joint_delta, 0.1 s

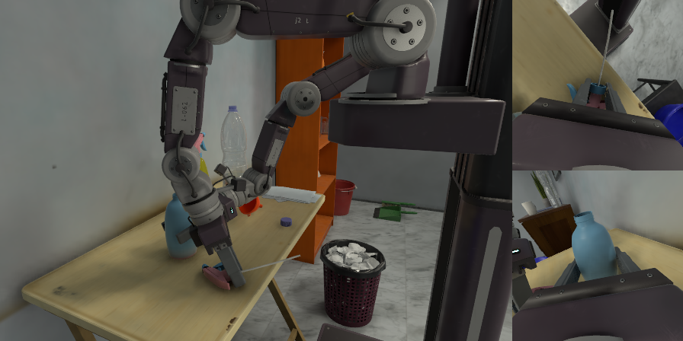R joints -36 106 53 146 57 12, 482 267 66, 41 87 -26, 91 -42 0, 69. L joints 26 76 96 7 28 3, 305 292 16, -28 -21 -94, -60 80 0, 31. Torso joints 718. Camera 32 766 388, 41 -87 -27, -91 -42 -1

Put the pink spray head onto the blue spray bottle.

R500501499501500499494 L501495502499504501490
